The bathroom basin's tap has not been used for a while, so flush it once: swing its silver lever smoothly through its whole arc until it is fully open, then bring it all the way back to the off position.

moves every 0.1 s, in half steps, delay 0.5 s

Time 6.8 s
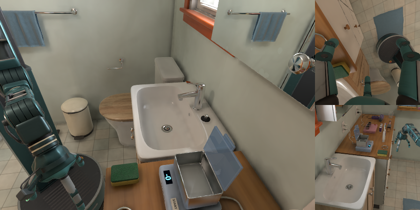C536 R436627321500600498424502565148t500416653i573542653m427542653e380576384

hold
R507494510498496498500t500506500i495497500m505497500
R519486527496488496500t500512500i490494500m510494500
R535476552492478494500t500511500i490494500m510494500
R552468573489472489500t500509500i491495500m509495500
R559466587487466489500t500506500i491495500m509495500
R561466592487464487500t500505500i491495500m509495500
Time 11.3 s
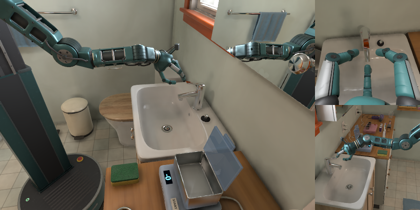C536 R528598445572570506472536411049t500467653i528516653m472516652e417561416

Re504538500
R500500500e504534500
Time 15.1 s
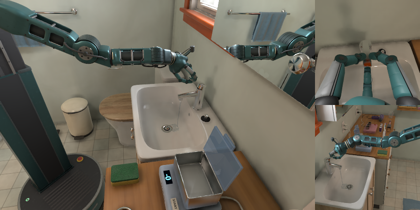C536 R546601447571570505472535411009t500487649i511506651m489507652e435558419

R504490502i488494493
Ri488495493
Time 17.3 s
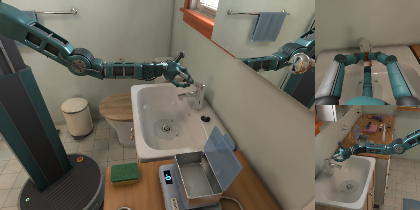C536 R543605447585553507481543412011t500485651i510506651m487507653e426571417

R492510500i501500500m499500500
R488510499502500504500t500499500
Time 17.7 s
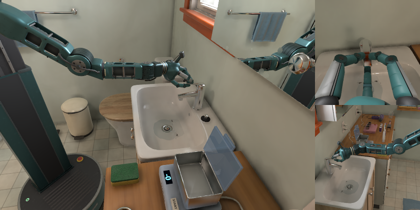C536 R543605447585553507481543412011t500485651i511506651m488507653e426571417

R456498492499500510500t500495500i501501499m496502500
R440486491499500512500t500488501i508505499m489506500
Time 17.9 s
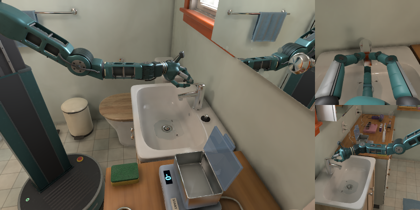C536 R543605447585552507481543412012t500485651i511506651m487507653e426571417

R429472488497500516500t500483501i515509499m486508500
R425460486497500518500t500481501i518510500m483510500
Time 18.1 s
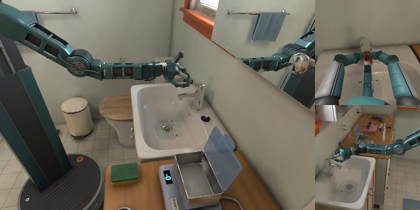C536 R542606447584553508481543412015t500484651i514508652m487508653e425572417

R423454484499502518500t500482501i517510501m483510500
R429452486499502518500t500483500i516509500m484509499
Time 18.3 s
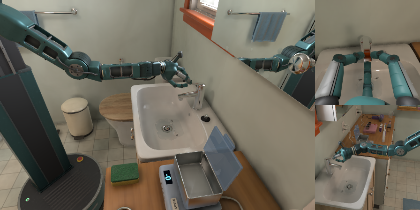C536 R539606446583555508480542412019t500481651i516509653m486508653e423574417

R437452488497500518500t500490500i511506501
R452458491497500514500
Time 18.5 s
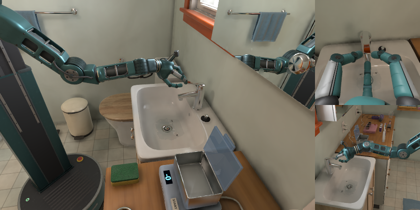C536 R532604445580559508478541412030t500474652i519511652m480511653e418580416

R466470494499500510500i502501500
R482482497500500506500
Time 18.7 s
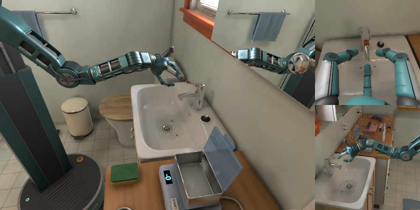C536 R524600444576564507476539411055t500462652i530518652m470517653e413584415

R494492500
hold
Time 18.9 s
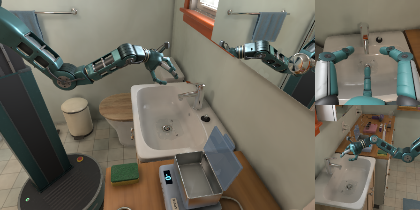C536 R517595442572569506473537411076t500452653i539523652m461523653e410586414

R500500502
hold
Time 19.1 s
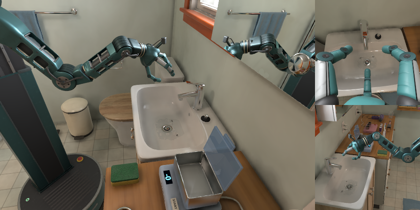C536 R512591441569572506471535411083t500450653i543525653m458524652e409587414

hold
hold
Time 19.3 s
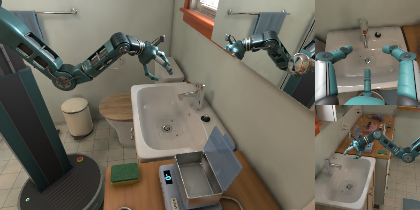C536 R510589441568573505471534411083t500450653i543525652m457525652e409587414

hold
hold
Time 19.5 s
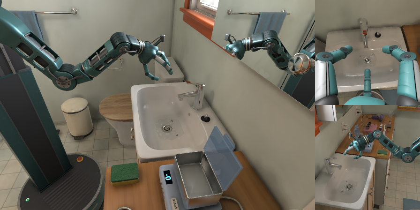C536 R510589441568573505471534411083t500450653i543525652m457525652e409587414

hold
hold
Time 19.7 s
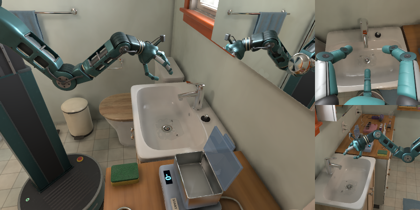C536 R510589441568573505471534411083t500450653i543525652m457525652e409586414

hold
hold
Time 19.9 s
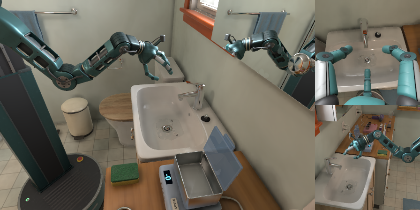C536 R510589441568573505471534411083t500450653i543525652m457525652e409586414

hold
hold
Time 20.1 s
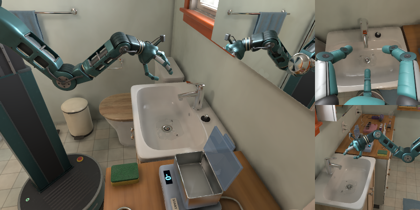C536 R510589441568573505471534411083t500450653i543525652m457525652e409587414

hold
hold
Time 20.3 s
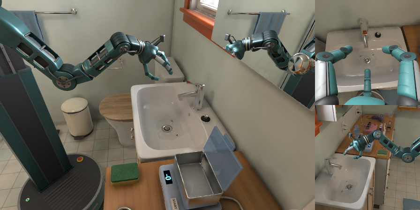C536 R510589441568573505471534411083t500450653i543525652m457525652e409587414

hold
hold
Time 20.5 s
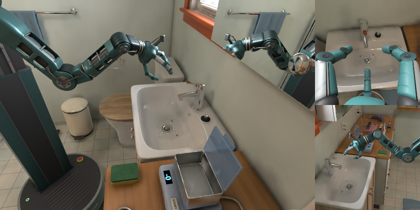C536 R510589441568573505471534411083t500450653i543525652m457525652e409587414

hold
hold
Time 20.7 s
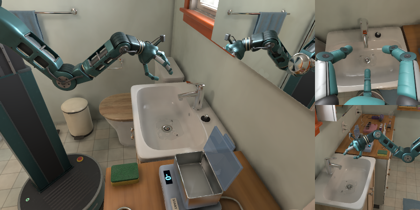C536 R510589441568573505471534411083t500450653i543525652m457525652e409587414

done
